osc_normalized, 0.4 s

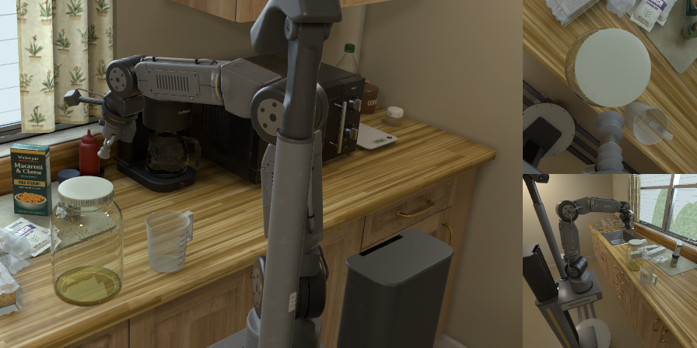R 501 101 347, 37 8 -93, 82 -51 28, 40. Base. Camera -711 869 973, 64 -65 -42, -68 -73 7

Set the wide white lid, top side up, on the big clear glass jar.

done
